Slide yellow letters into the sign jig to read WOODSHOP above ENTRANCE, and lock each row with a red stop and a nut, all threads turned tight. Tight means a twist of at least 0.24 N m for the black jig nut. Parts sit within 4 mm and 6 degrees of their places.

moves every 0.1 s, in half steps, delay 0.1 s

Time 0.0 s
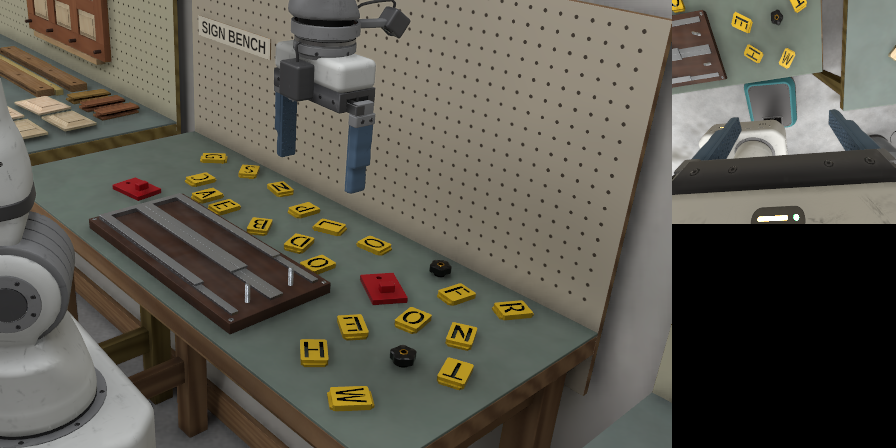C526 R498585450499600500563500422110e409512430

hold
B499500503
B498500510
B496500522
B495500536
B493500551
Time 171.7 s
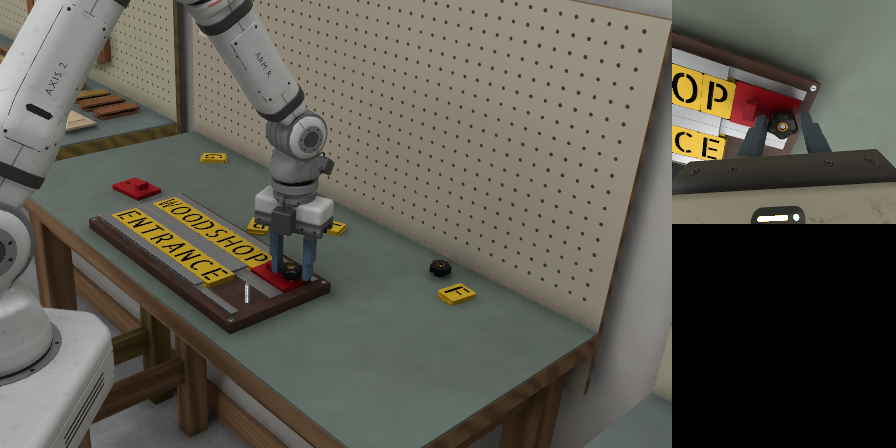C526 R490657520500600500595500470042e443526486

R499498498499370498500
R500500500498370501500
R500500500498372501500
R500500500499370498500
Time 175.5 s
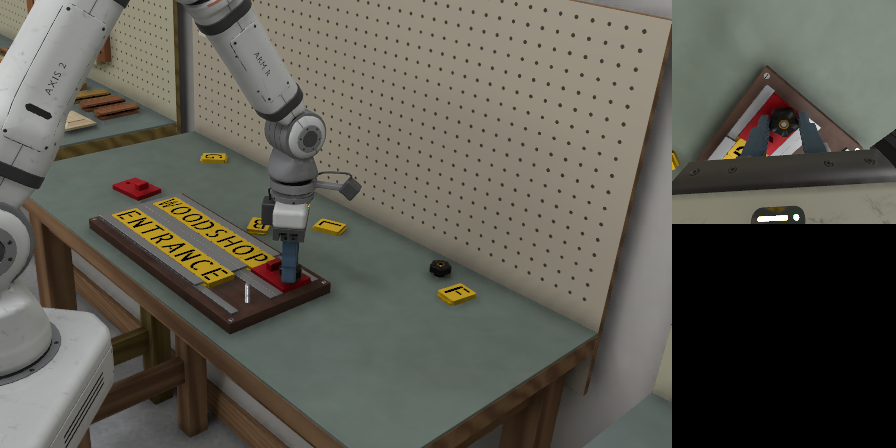C526 R489657520499600499485499401035e443526487

R506500498503630497500
R506500498501630498500
R506500498501630498500
R505500496501630498500
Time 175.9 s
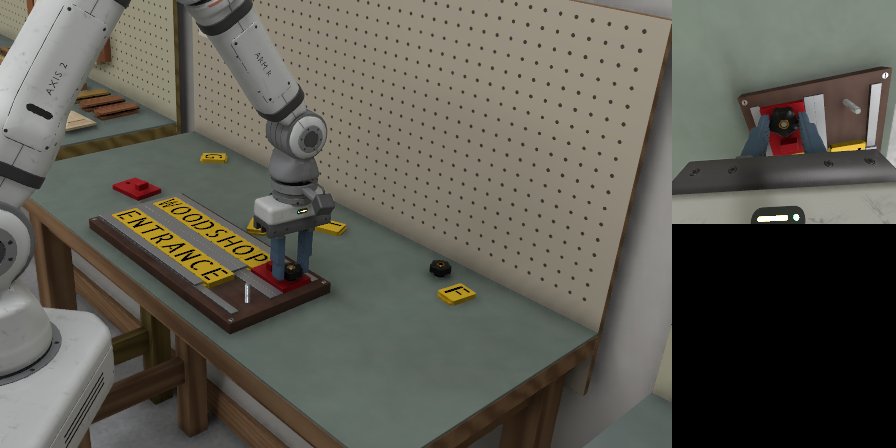C526 R489658521499600499413498450035e443526487

R503500497501630498500
R503500497501630498500
R503500497499622498510
R501500498499580498507
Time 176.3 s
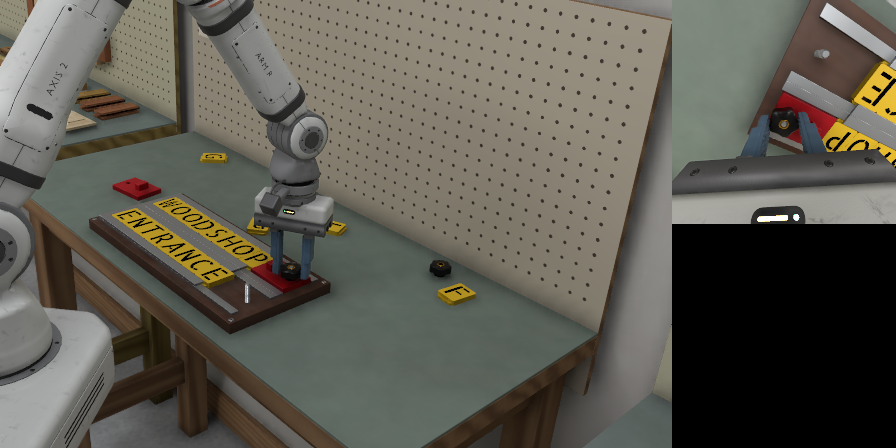C526 R490658521499600500407499537035e443526486

R501500498499534498500
hold
R500500500499492498500
R500500500499450498500
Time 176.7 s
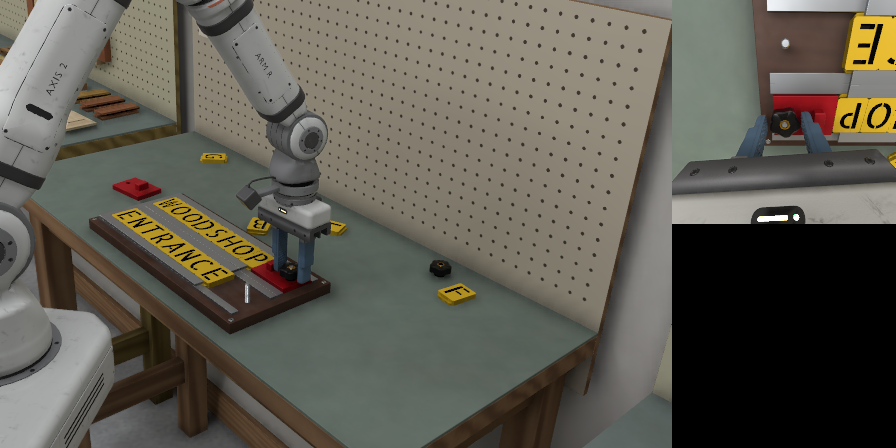C526 R490658520499600500426500567042e443526486

R500500500500404500500
R500500500500376500500
R500500500500370500500
R500500500499370498500
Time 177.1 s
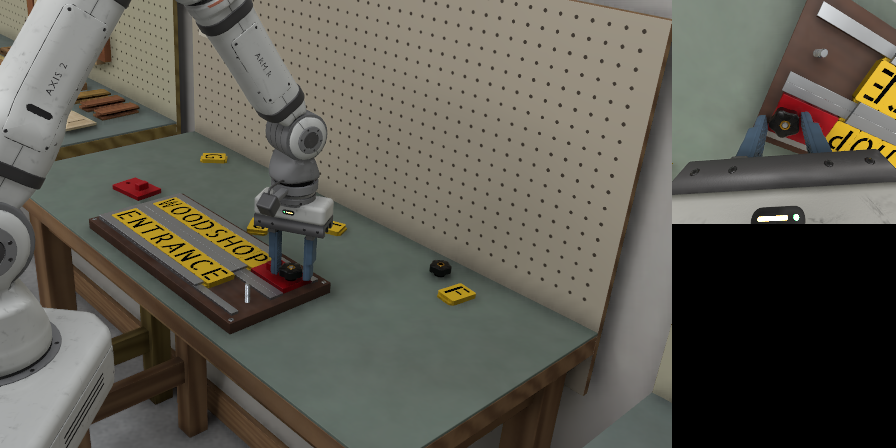C526 R490658520500600500402500519042e443526486

R500500500499372498500
R500500500500372500500
R500500500498370501500
R500500500498370499500
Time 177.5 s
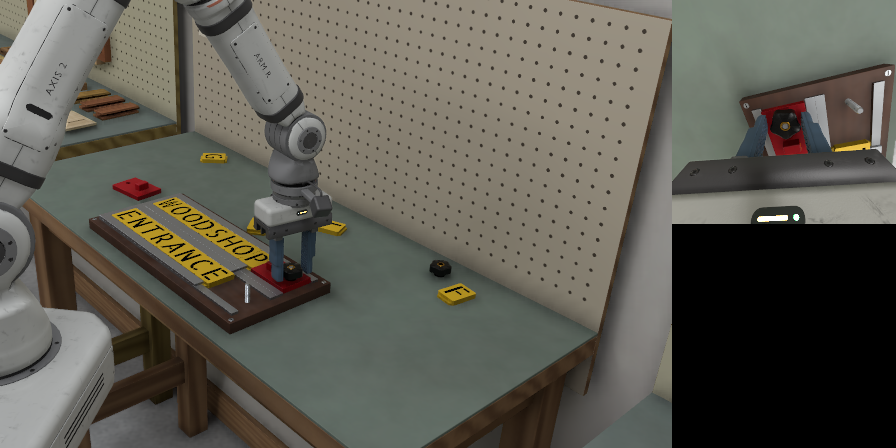C526 R490658520500600500424500435042e443526486

R500500500499370498500
R500498500500370500500
R499498498498370501500
R500500500498372499500
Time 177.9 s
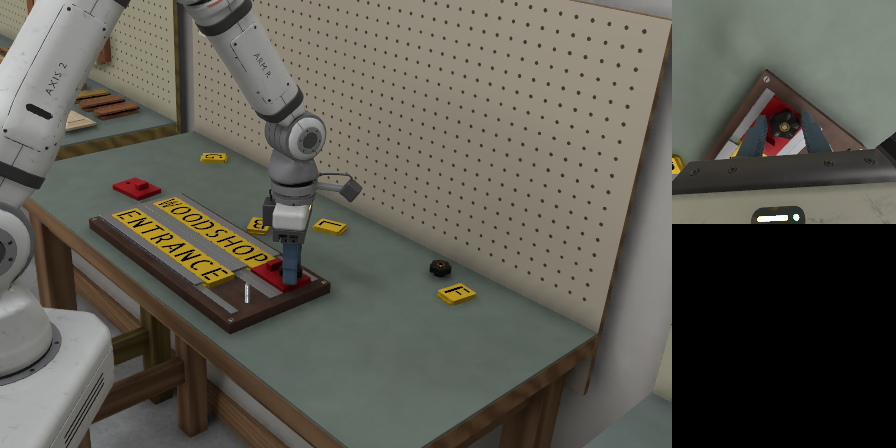C526 R490658520500600500503500400042e443526486

R500500500499372498500
R500500500500370500500
R500500500500370500500
R500500500499370498500
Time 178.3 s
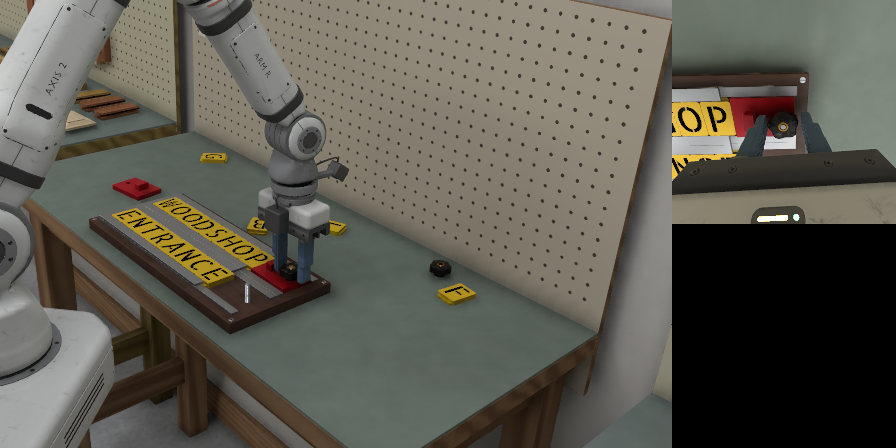C526 R490658520500600500580500440042e443526486

R500500500499370498500
R499500498498370499500
R500500500498372499500
R500500500498372499500
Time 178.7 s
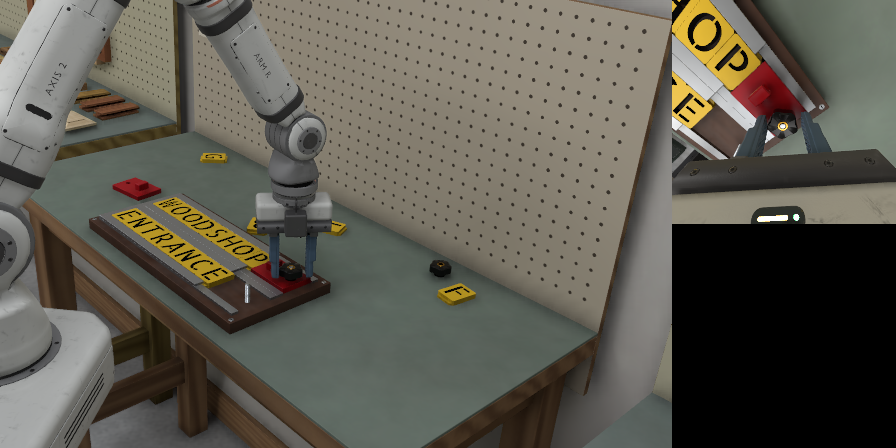C526 R490658520500600500597500525042e443526486

R500498500500370500500
R500500500500370500500
R500500500500370500500
R500500500499370498500
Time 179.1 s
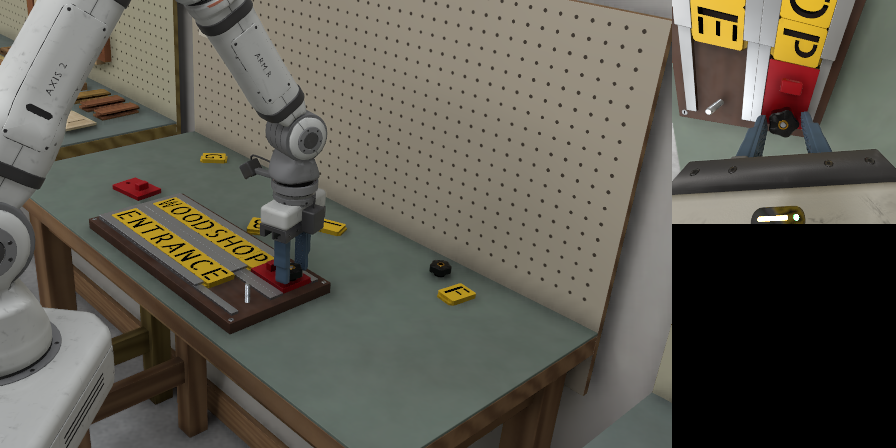C526 R490658520500600500541500591042e443526486

R500500500499380498486
R500500500500422500500
R500500500500466500500
hold
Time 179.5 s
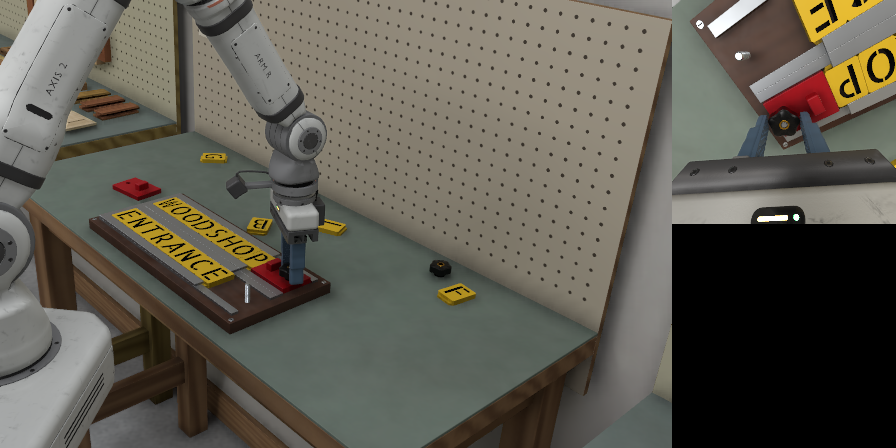C526 R490658520500600500466500594036e443526486

hold
R500498500500502500491
hold
hold
R500500500500550500500
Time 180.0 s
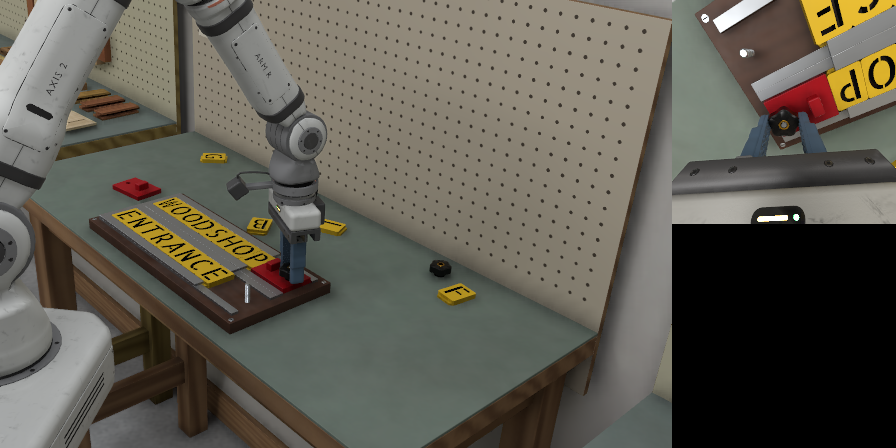C526 R490658520500600500463500593035e443526486

R500500500500600500500
R500500500500626500500
R500500500501628502500
R500500500502630501500
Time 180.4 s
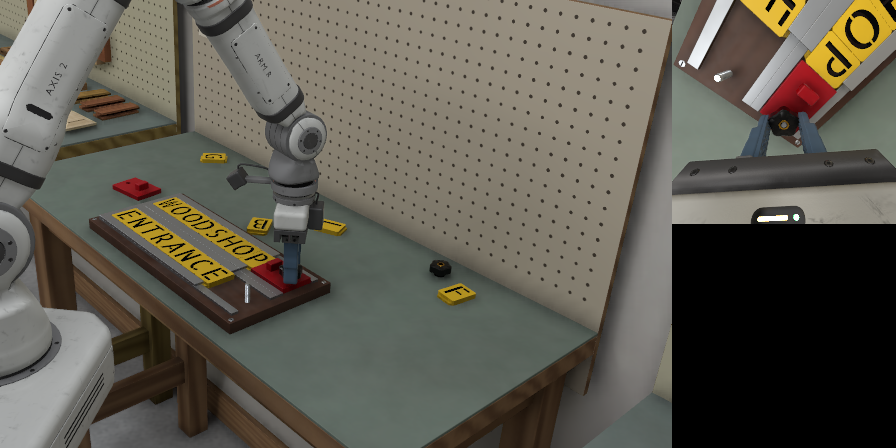C526 R490658520500600500516500599035e443526486

R501500502502630501500
R501500502502628501500
R501500502502628501500
R501500504502630501500
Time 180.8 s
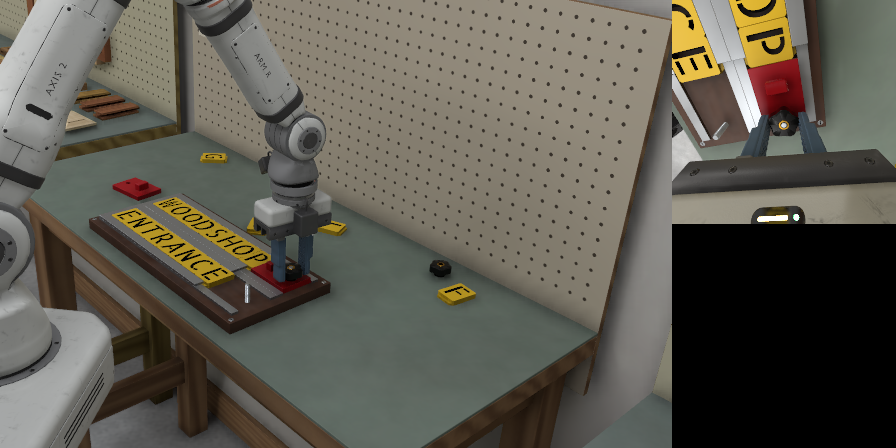C526 R490658520500600499587500550035e443526486

R503500503502630501500
R503500503504630499500
R503500503504630499500
R505500503504630499500
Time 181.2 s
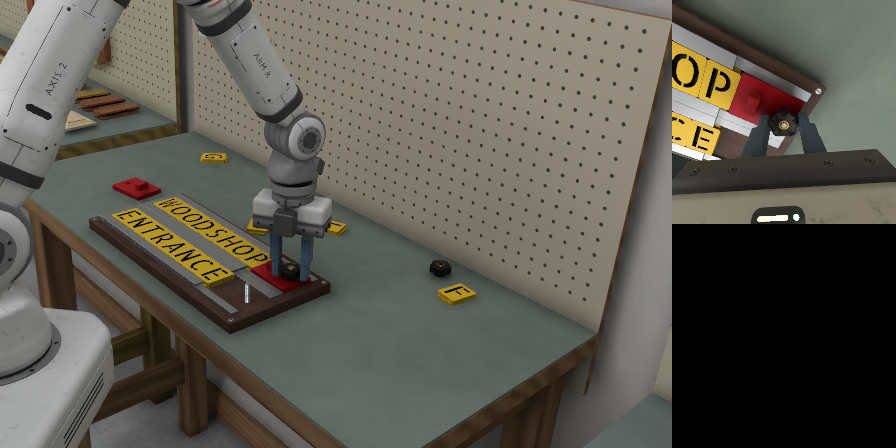C526 R489658520500600499593500463035e443526487

R505500503504630499500
R505500503504630499500
R507500502504628499500
R506500500504628499500
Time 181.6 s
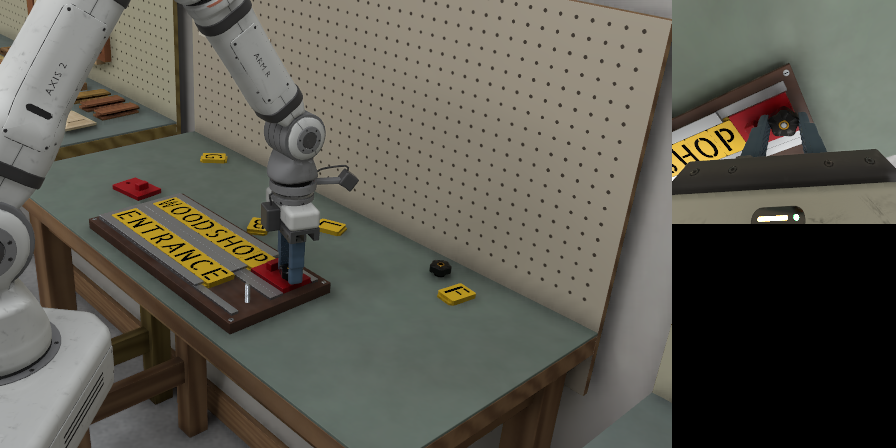C526 R489658520500600499529499404035e443527487

R506500500504630499500
R506500500503630497500
R506500498503630497500
R506500498501630498500
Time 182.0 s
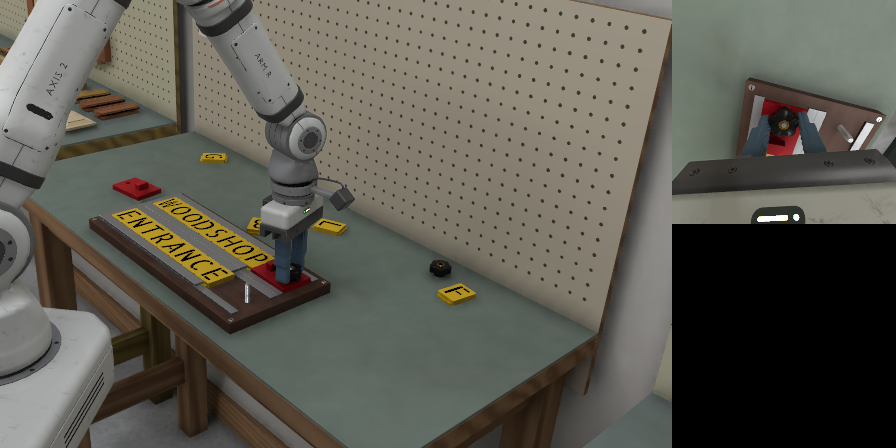C526 R489658520499600499444498417035e443527487

R506500498501630498500
R506500498501630498500
R503500497501630498500
R503500497501630498500
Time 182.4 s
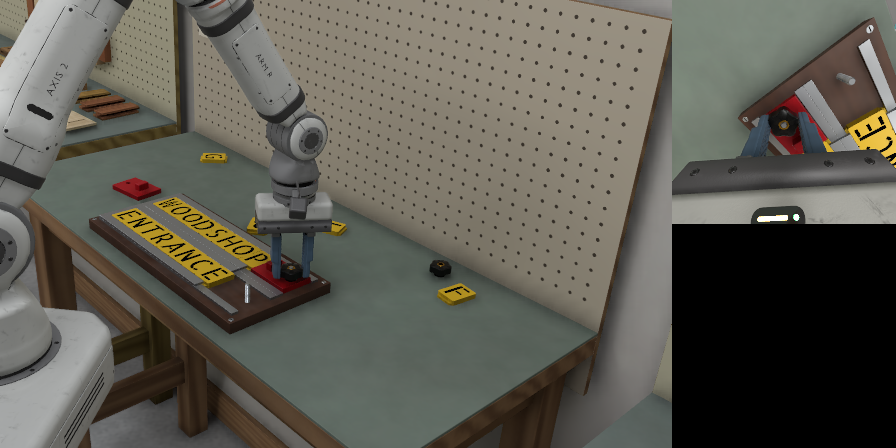C526 R489658521499600499400499492035e443527487

R503500497501622498510
R501500498501580498507
hold
R500498500499506498500
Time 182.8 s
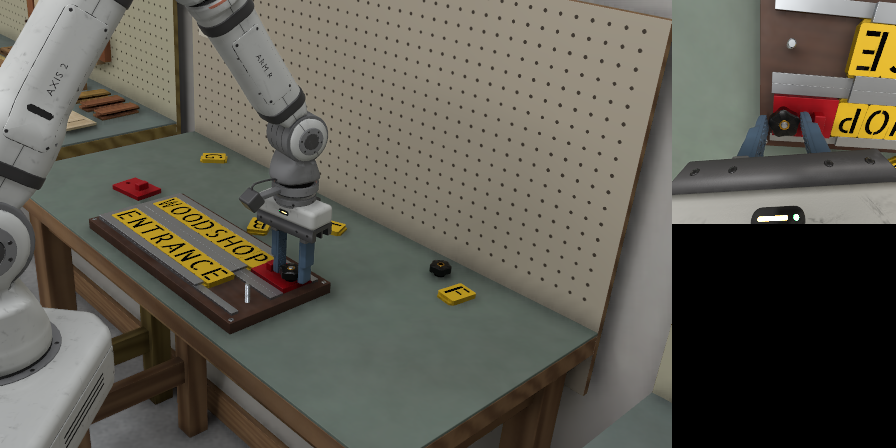C526 R490658520499600500423499564044e443527486

R500500500500492500500
R500500500500450500500
R500500500500404500500
R500500500499376498500
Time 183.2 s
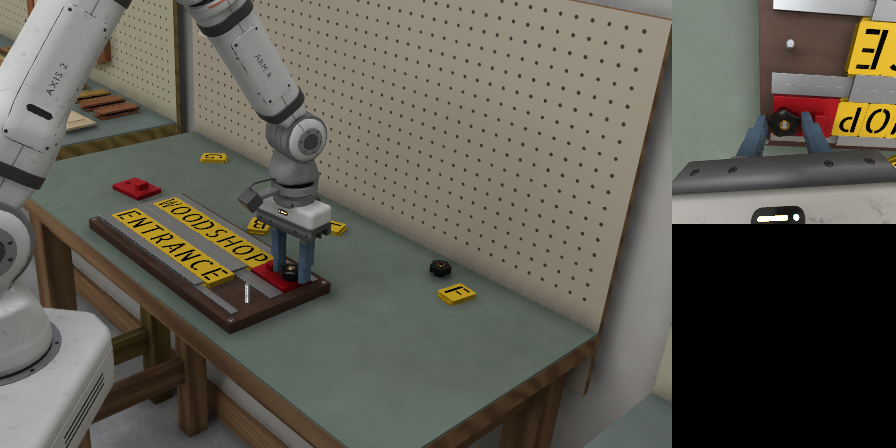C526 R490658520500600500418500557042e443527486

R500500500499372498500
R499500498498370499500
R500498500498370499500
R500500500500370500500
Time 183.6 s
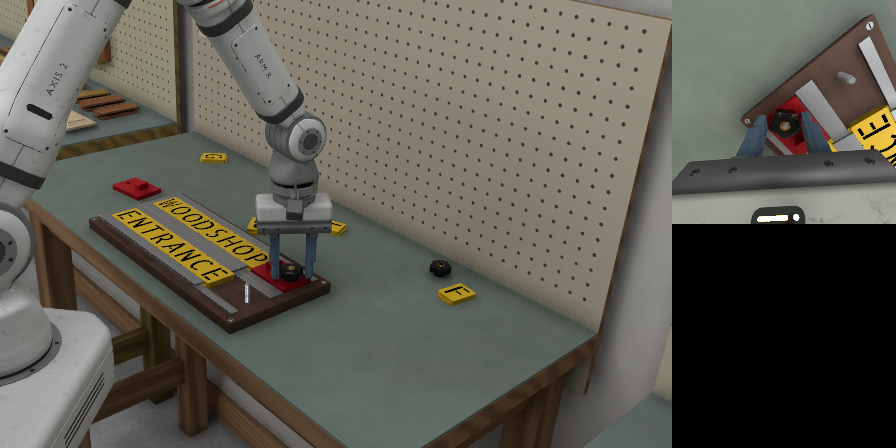C526 R490658520500600500404500474042e443526486

R500500500500372500500
R500500500500372500500
R500498500498370499500
R500500500498370499500
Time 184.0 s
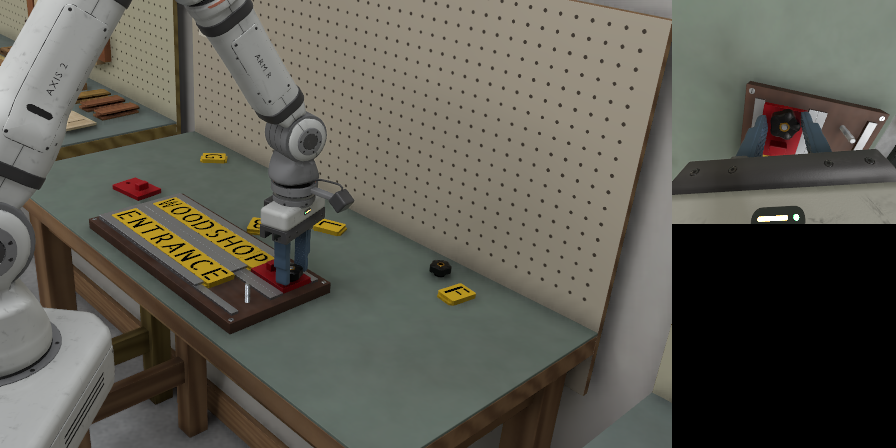C526 R490658520500600500460500408042e443526486

R500500500500370500500
R500500500500370500500
R500500500499370498500
R500500500499372498500
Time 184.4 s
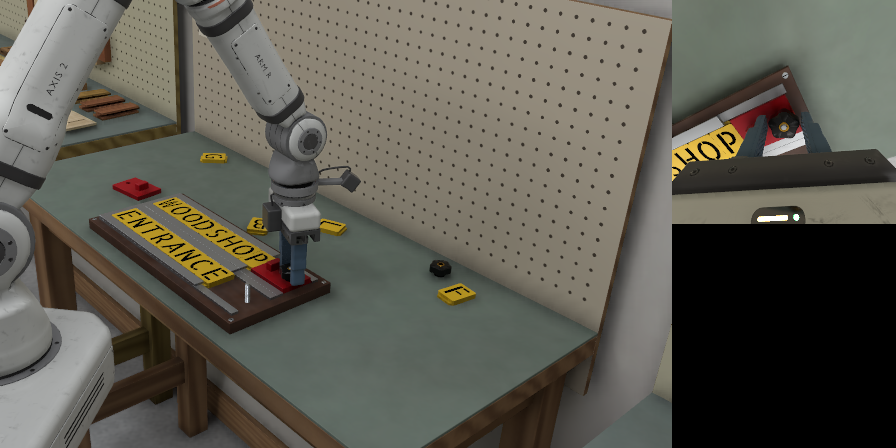C526 R490658520500600500547500412042e443526486

R500500500498372499500
R502500499498370501500
R500500500498370501500
R500500500500370500500
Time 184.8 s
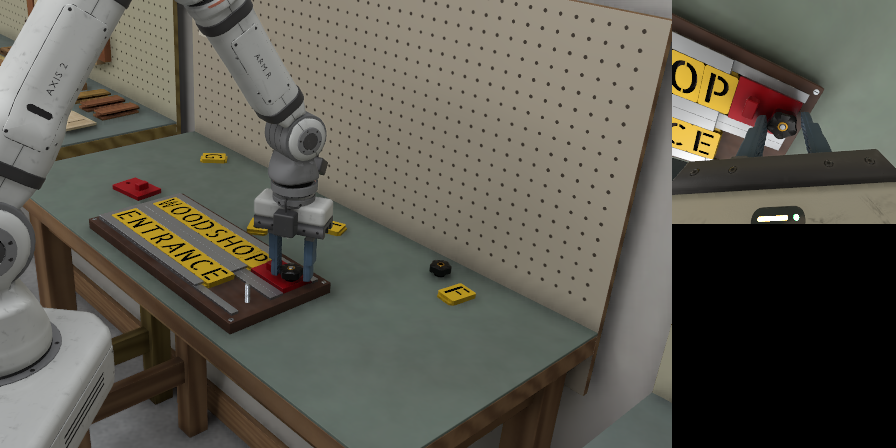C526 R490658520500600500598500481042e443527487

R500498500499370498500
R500498500499372498500
R500500500499372498500
R500500500500370500500
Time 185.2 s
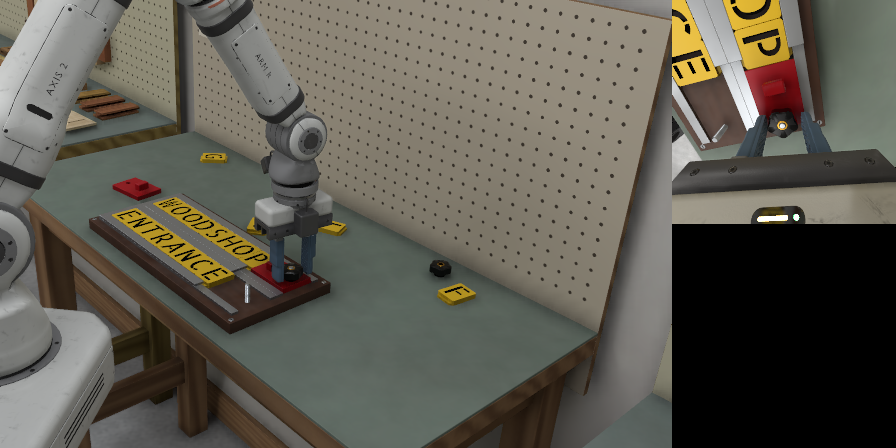C526 R490658520500600500576500565042e443526486

R499500498500370500500
R499500498499370498500
R500500500499380498486
R500500500500420500500
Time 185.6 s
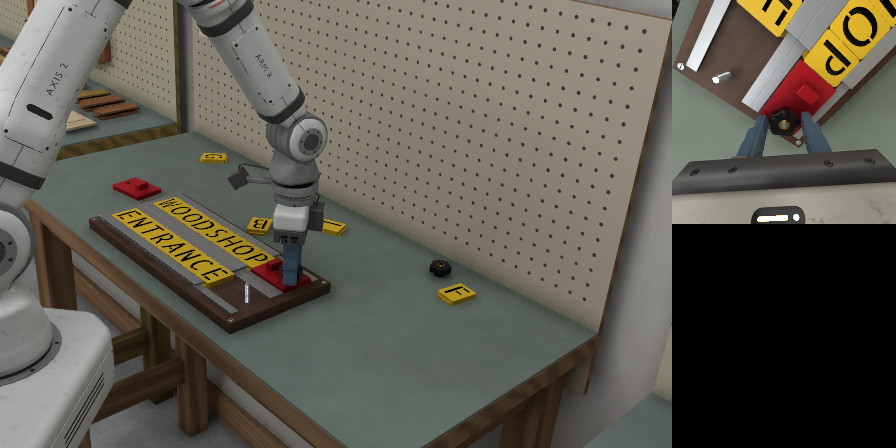C526 R490658520500600500497500600042e443526486

R500500500500466500500
hold
hold
hold
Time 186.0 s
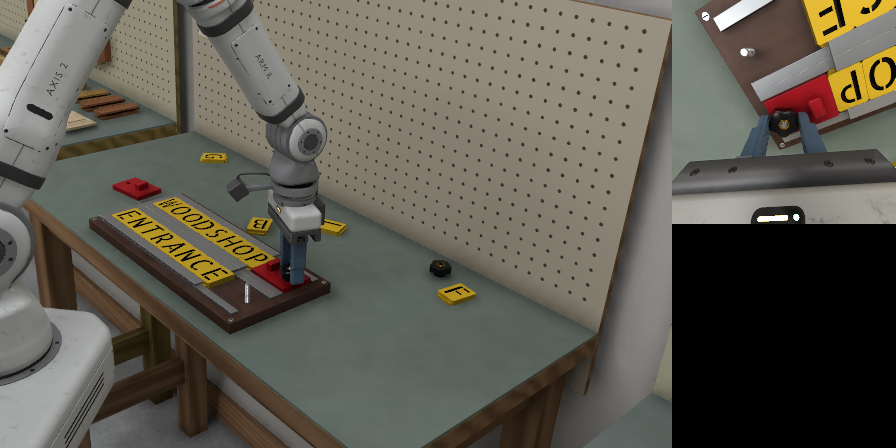C526 R490658520500600500462500592035e443527486

R499500498500502500491
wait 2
R499500498500546500500
R499500498500590500500
R500500500500616500500
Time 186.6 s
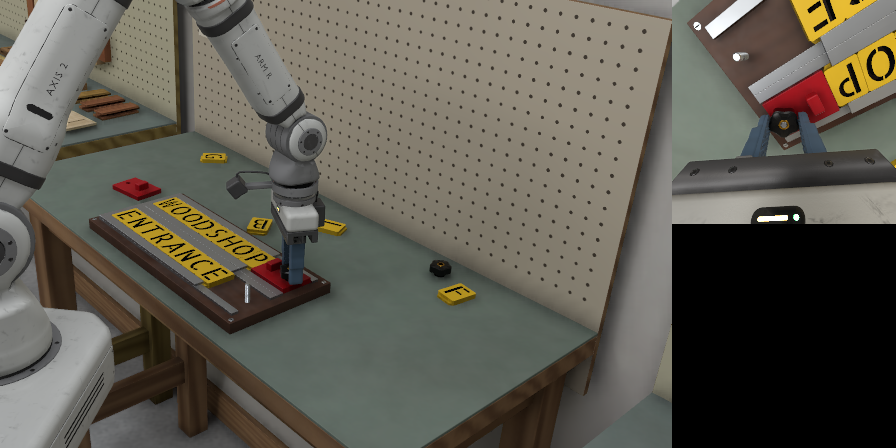C526 R490658520500600500481500598035e443527486

R500500500501618502500
R500500500501618502500
R501500502501618502500
R501500502502618501500
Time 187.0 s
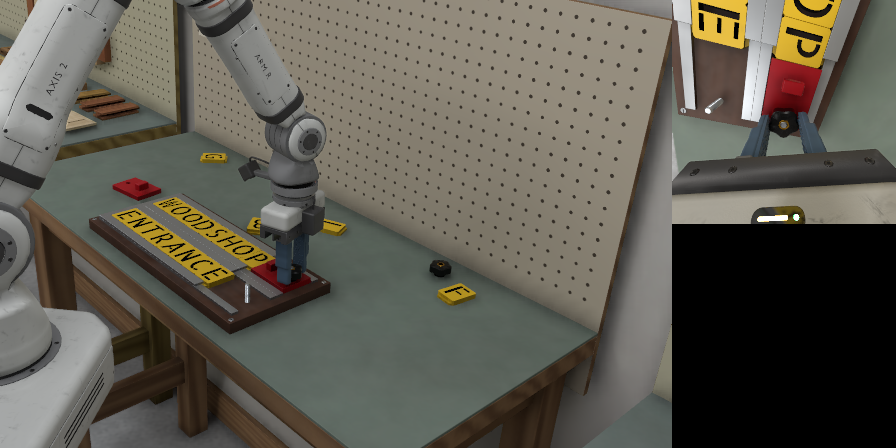C526 R490658520500600500558500582035e443527486

R501500502502618501500
R501500504502618501500
R501500504502620501500
R503500503502620501500
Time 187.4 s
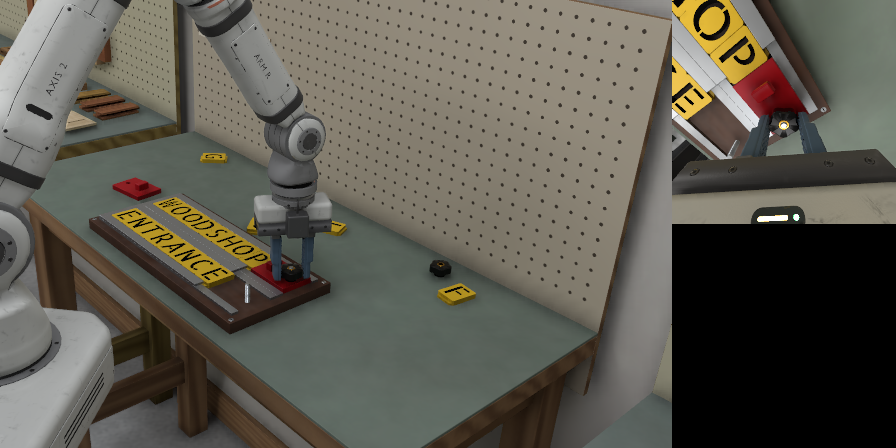C526 R490658520500600499599500514035e443527487

R503500503502618501500
R503500503504618499500
R505500503504616499500
R505500503504604499500
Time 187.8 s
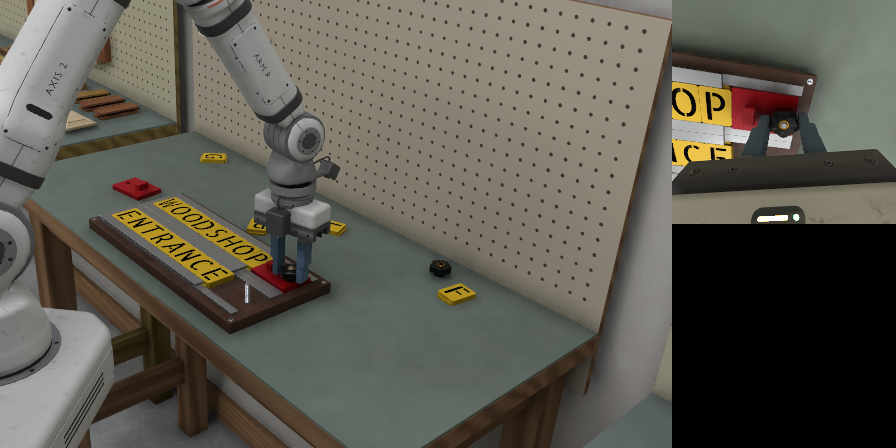C526 R489658520500600499578499437035e443527487

R505500503504590499500
R507500502504582499500
R507500502504580499500
R507500502504578499500
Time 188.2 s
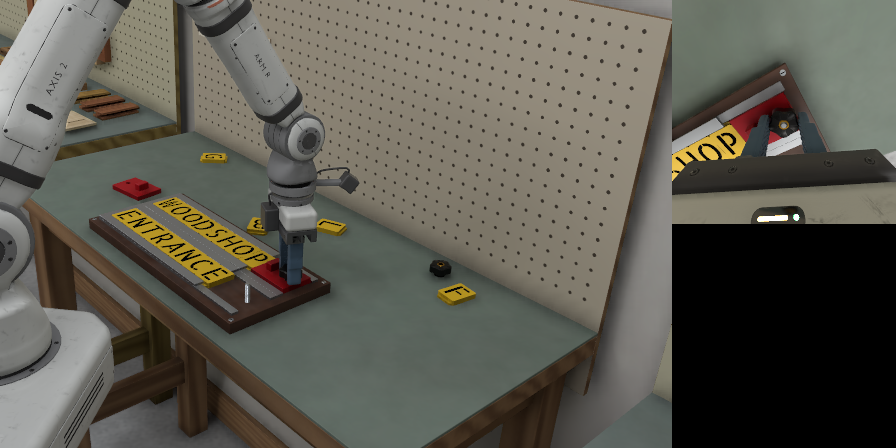C526 R489658520500600499526499403035e443527487

R506500500504578499500
R506500500504580499500
R502500499500498500500
hold
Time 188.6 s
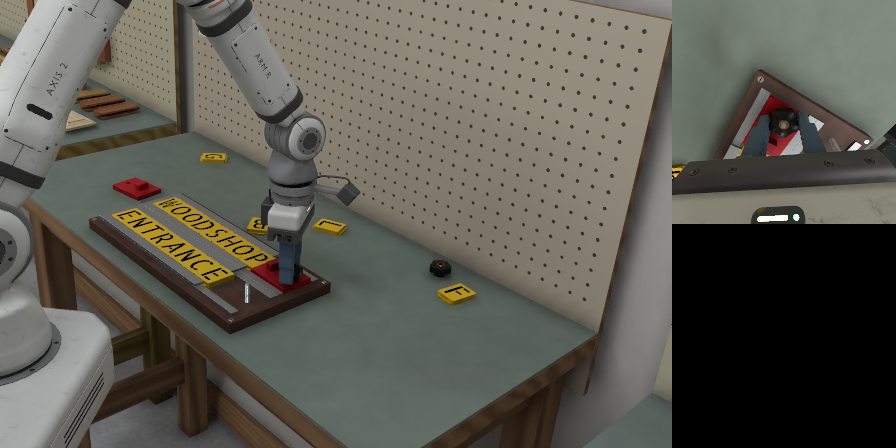C526 R489658520499600499477499403035e443527487

R500500500
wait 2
R498500501500504500500
R498500501500510500504
R498500501500518500500
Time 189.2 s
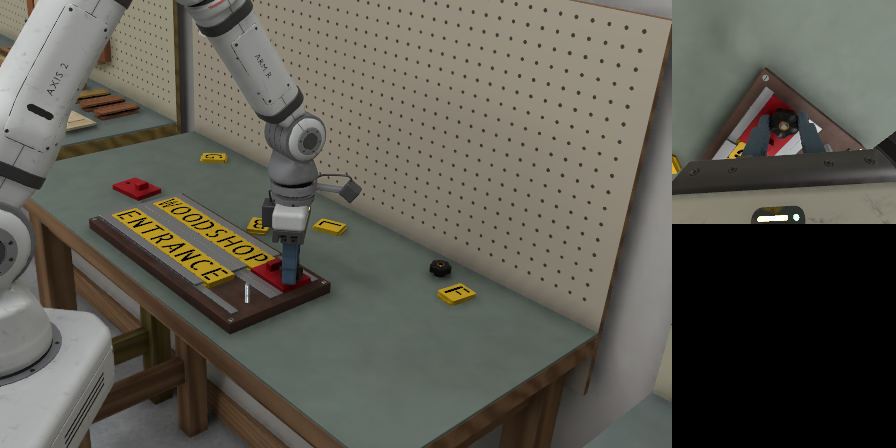C526 R489658520500600499493499400034e443527487

R498500501500524500500
R500500500500500500500
hold
hold
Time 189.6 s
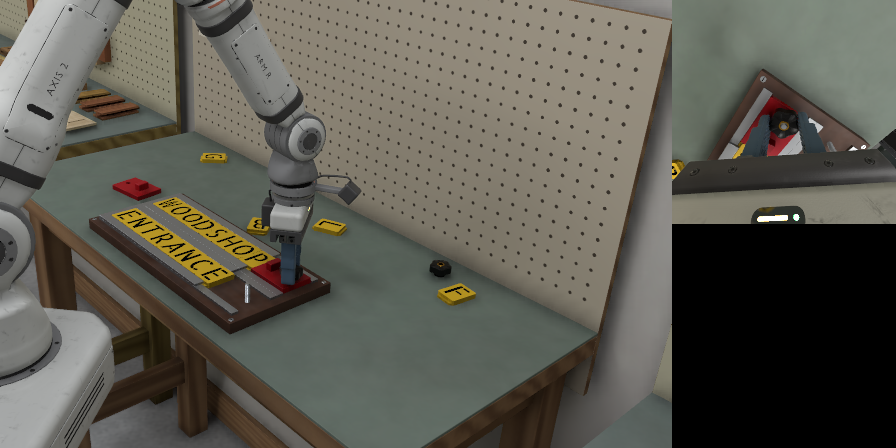C526 R489658520500600499488499401034e443527487

hold
hold
R500500500500496500510
R500500500500496500509
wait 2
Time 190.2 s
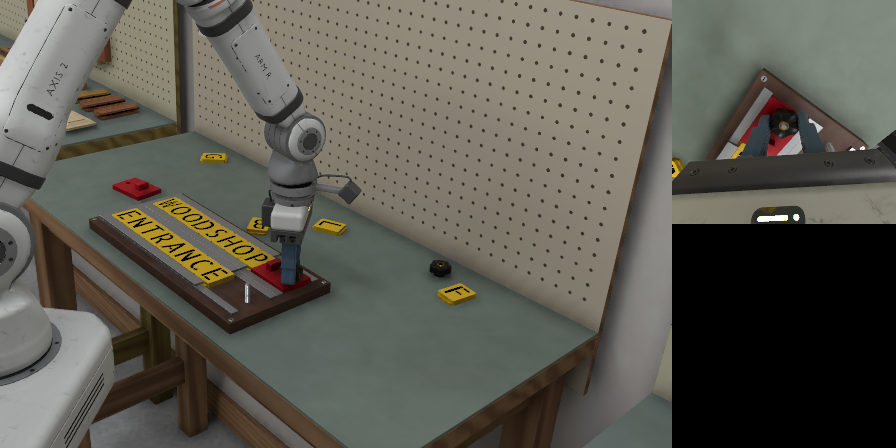C526 R489658520500600499489499401037e443527487

hold
R500492500
R500482500
R498472501500498500500
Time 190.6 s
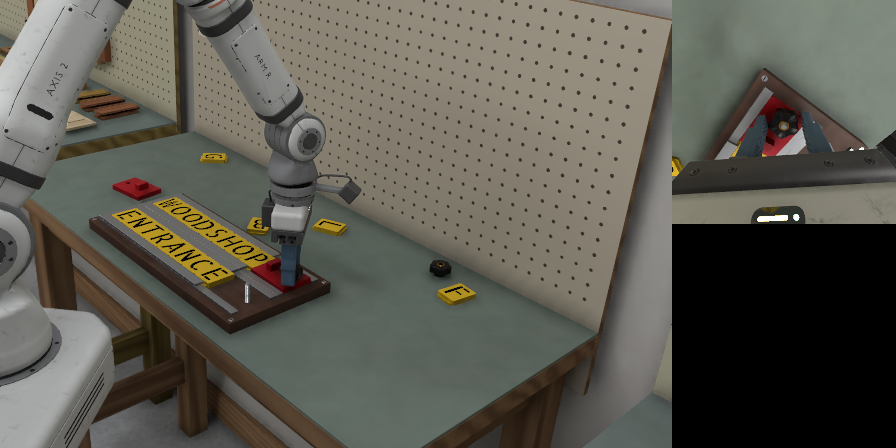C526 R489658520500600499490499400043e443526487

R499466502
R487472514500482500500
R475484530500460500481
R458496550500436500500
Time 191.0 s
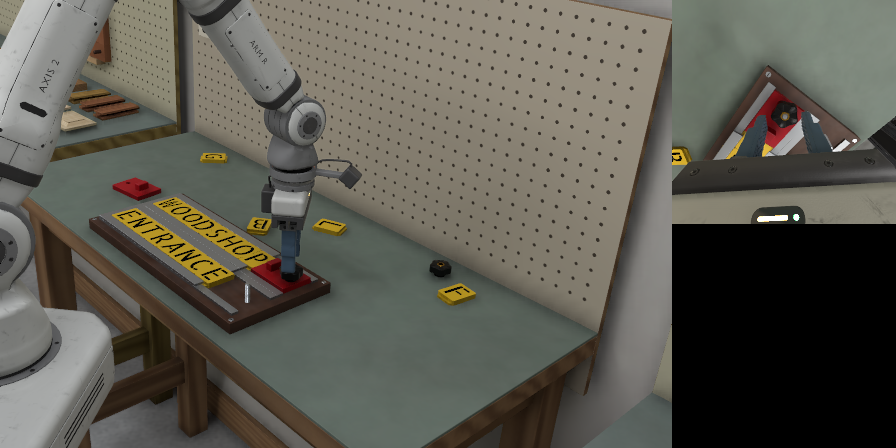C526 R489652521500600499495499400043e439524485

R445500564500418500500
R438500572500406500500
R436500573500402500500
R438500574500404500500
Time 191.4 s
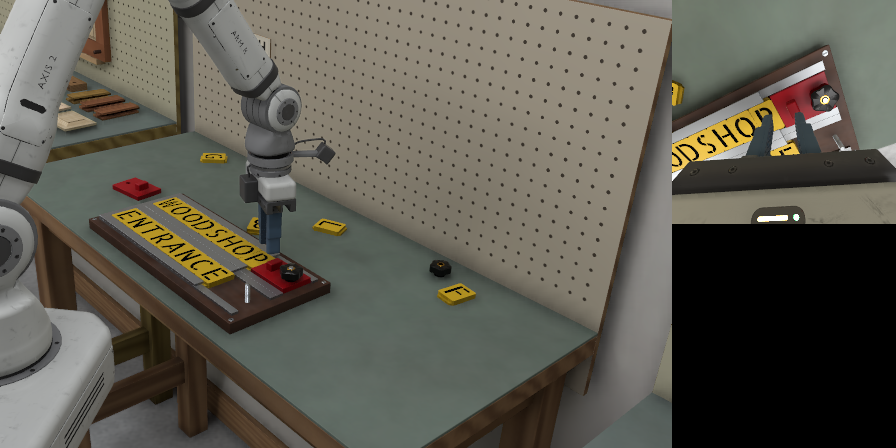C526 R479652533500600499546499411024e434524489

R438500574501404502500
R438500574501404502500
R438500572500402500500
R436500573500402500500
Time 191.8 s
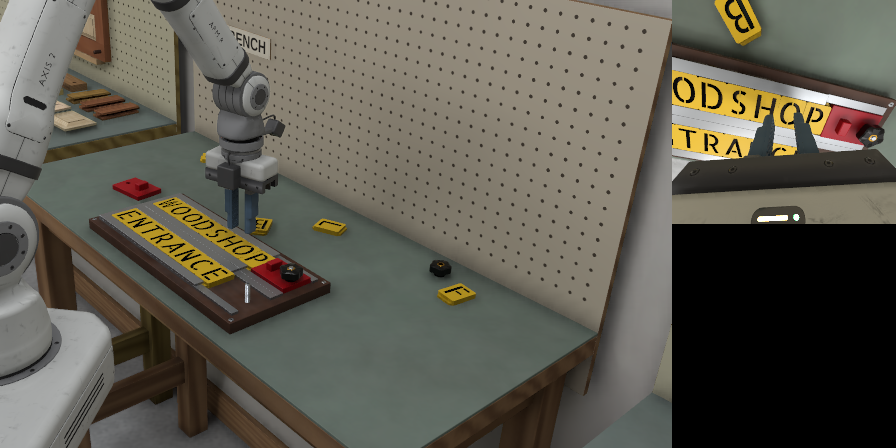C526 R466652548500600499591500459024e429525496

R436498573500404500500
R438500572501404502500
R438500572501404502500
R438500574501402502500
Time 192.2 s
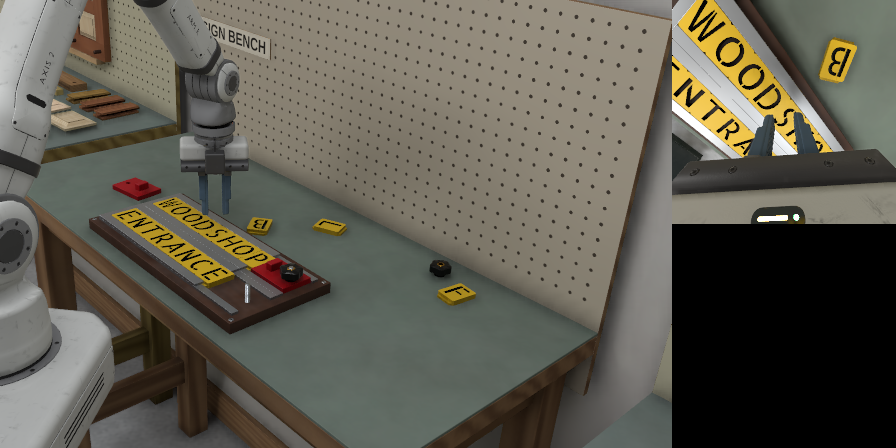C526 R453652562500600499597500526024e424527504

R436500575502402499500
R438500572502404499500
R438500572502404499500
R438498574500404500500
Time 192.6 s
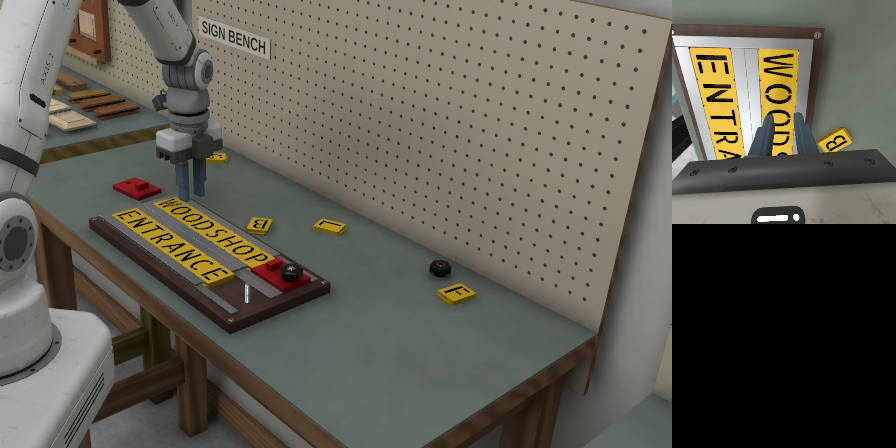C526 R441652577500600499559500581024e419531512

R438500572500402500500
R438500572500402500500
R438500572502404501500
R438500574502404501500
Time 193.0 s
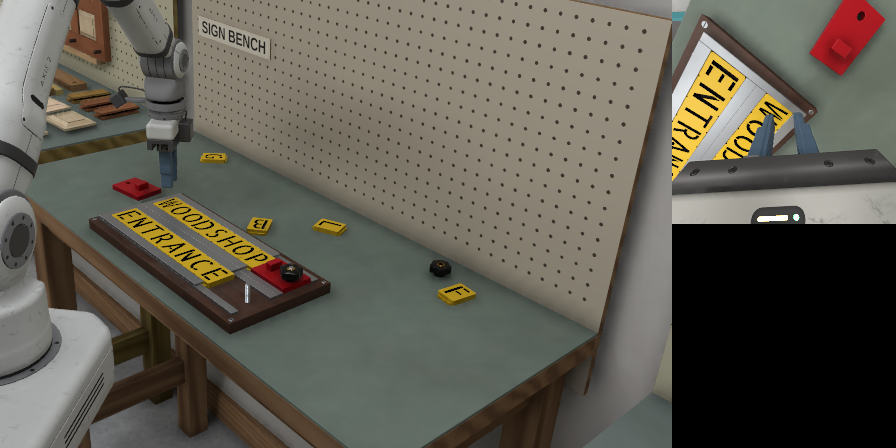C526 R428652591501600499495501600024e413536520

R438504572502404499500
R444516564500414500500
R453528553500428500500
R472530533500454500500
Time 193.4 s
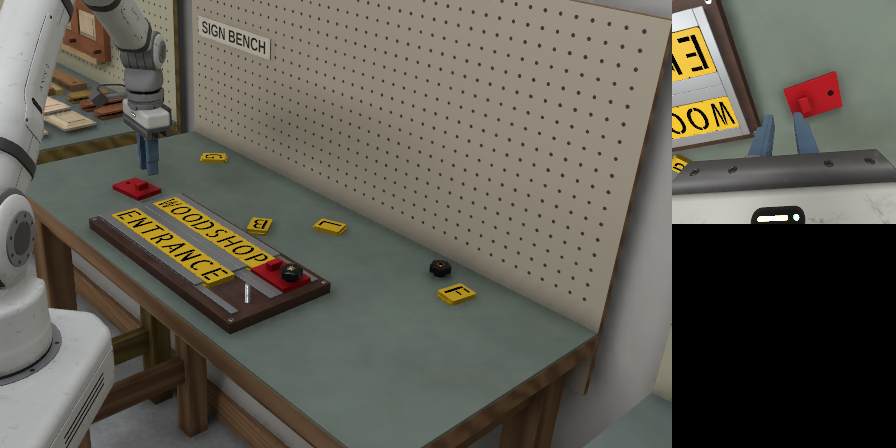C526 R416653606500600500436500577024e408543528

R486522517502478499500
R497512503
hold
hold
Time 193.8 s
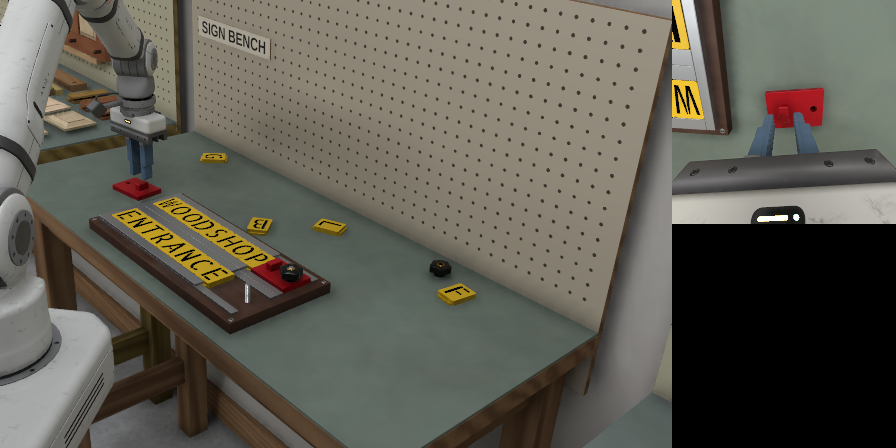C526 R412658610500600500421500561024e406548533

hold
hold
R502504499
R502510499500504500500
R502520499
